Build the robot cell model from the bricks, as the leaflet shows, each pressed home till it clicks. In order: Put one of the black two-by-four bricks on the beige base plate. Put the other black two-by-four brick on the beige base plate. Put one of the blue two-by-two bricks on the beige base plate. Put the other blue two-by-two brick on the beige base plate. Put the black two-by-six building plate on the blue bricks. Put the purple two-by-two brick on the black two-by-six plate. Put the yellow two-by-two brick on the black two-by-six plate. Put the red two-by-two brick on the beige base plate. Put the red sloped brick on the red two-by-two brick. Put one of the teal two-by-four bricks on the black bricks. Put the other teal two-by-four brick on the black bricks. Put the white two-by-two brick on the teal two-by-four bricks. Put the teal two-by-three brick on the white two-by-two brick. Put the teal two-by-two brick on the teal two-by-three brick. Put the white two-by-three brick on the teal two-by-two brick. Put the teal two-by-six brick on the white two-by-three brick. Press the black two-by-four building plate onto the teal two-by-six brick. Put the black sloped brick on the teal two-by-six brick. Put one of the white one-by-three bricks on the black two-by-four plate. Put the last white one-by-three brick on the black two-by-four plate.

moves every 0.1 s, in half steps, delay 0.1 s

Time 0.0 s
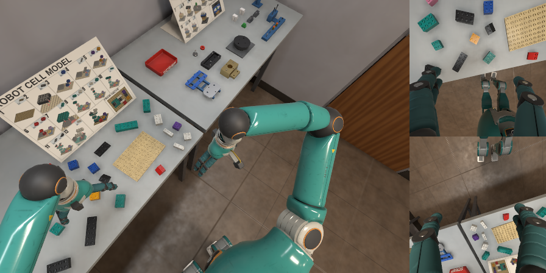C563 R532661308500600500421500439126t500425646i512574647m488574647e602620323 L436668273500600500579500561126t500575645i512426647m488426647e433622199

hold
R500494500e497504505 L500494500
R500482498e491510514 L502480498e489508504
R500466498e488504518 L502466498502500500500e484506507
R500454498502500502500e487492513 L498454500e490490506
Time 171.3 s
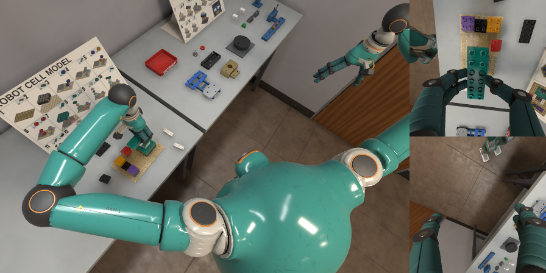C563 R638632376500600501400500508126t500425646i512574647m488574647e691606335 L462683335504600499415503553025t500519644i512477646m488477646e435624266

L498502508
L498506502e500494500
L499508496
L499512494
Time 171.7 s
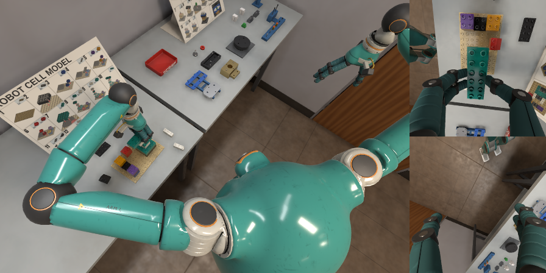C563 R638632376500600500400500508126t500425646i512574647m488574647e691606335 L461683336504600500415503553025t500519644i512477646m488477646e435624266

L499516494
L499522494
L499526494
L499526494
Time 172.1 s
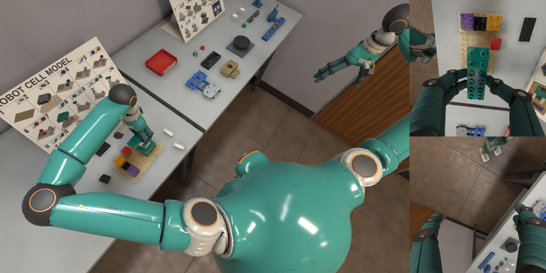C563 R638632376500600501400500508126t500425646i512574647m488574647e691606335 L461683336504600500415503553025t500519644i512477646m488477646e435624266

hold
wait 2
L499510496
L499496496500500500500
L498492498
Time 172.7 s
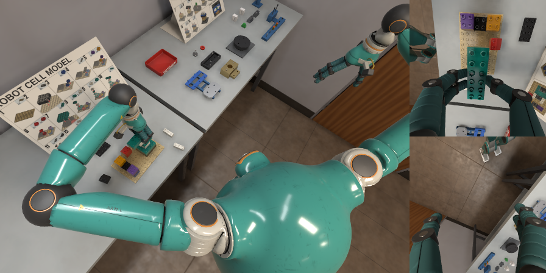C563 R638633376500600500400500508126t500425646i512574647m488574647e691606336 L461683336504600500415503553025t500519644i512477646m488477646e435624266

hold
hold
L500506500
hold
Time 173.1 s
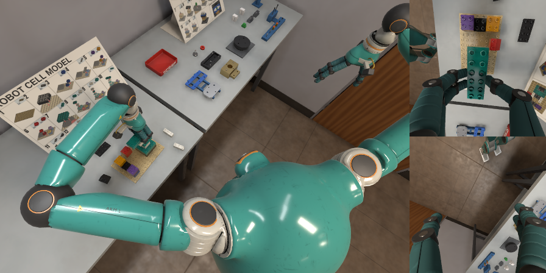C563 R638632376500600501400500508126t500425646i512574647m488574647e691606335 L461682336504600501415503553025t500519644i512477646m488477646e435623265

L500504500
L502502498
L503502497
L502500500
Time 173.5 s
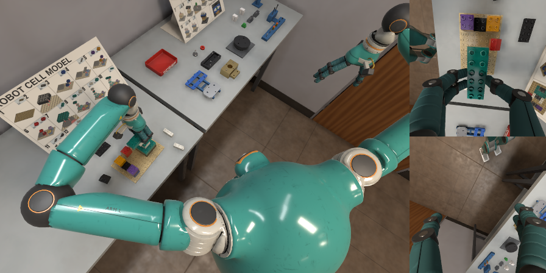C563 R638632376500600501400500508126t500425646i512574647m488574647e691606335 L461683335504600500415503553025t500519644i512477646m488477646e435623265

L503500505
L499502506
L493502503
L495502497
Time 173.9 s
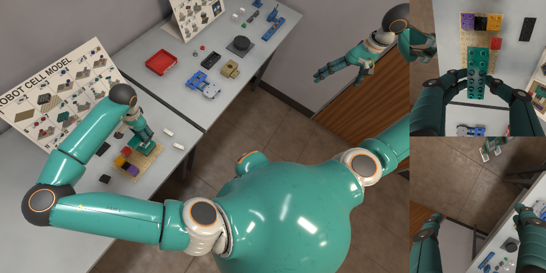C563 R638632376500600501400500508126t500425646i512574647m488574647e691606335 L461683336504600501415503553025t500519644i512477646m488477646e435624266

L497502493
L501504496
L504508501
L504512501
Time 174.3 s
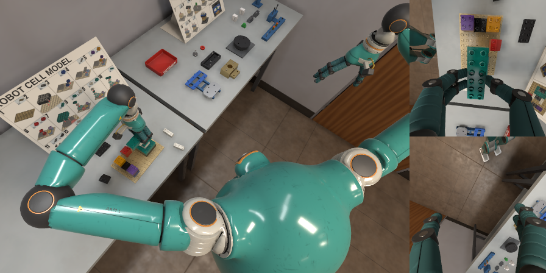C563 R638632376500600501400500508126t500425646i512574647m488574647e691606335 L461683335504600501415503553025t500519644i512477646m488477646e435623265

L502516500
L502520498
L502524498
L500522498
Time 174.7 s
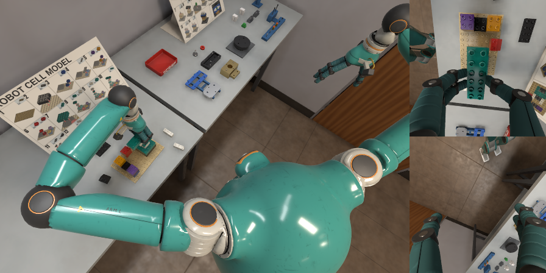C563 R638632376500600501400500508126t500425646i512574647m488574647e691606335 L461684335503600501415502553025t500519644i512477646m488477646e435624265

hold
hold
hold
L500508500t500483493i500514496m500514496
L500498500500500500500t500501500i500501500m500501500
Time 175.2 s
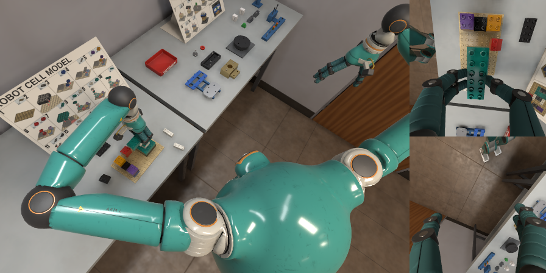C563 R638633376500600500400500508126t500425646i512574647m488574647e691606335 L461684335504600501415503553025t500519644i512477646m488477646e435624265

L500498500t500501500i500499500m500499500
L500496500t500502500i500498500m500498500
L500484500t500503500i500497500m500497500
L500470500t500509500i500492500m500492500
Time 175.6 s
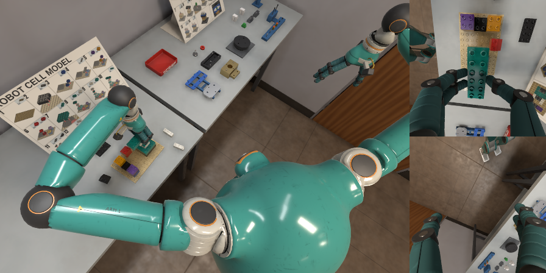C563 R638632376500600501400500508126t500425646i512574647m488574647e691606335 L461682335504600501415502553031t500523645i512475646m488475647e435623265

L500452500t500512500i500491500m500491500
L500442500t500509501i500494500m500494500
L500448500
L500464500
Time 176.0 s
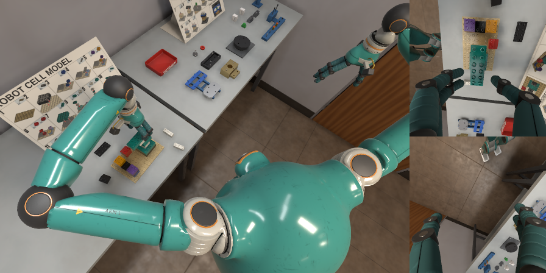C563 R638632376500600501400500508126t500425646i512574647m488574647e691606335 L461671335504600501415502553049t500534645i512467646m488467647e436620265

L500482500
hold
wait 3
Lt500503501i500498501m500498501
Lt500512503i500488503m500488503
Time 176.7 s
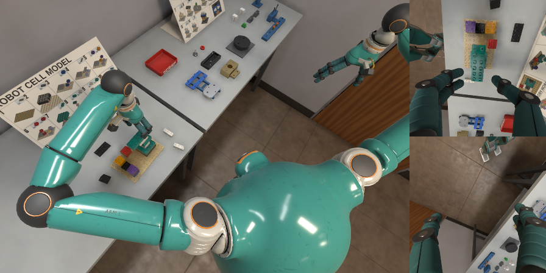C563 R638632376500600501400500508126t500425646i512574647m488574647e691606335 L461669335504600501415502553050t500534646i512467647m488467647e436620265

Lt500525503i500478503m500474503
Lt500535500i500466500m500465500
Lt500527498i500469497m500474498
Lt500516497m500482496
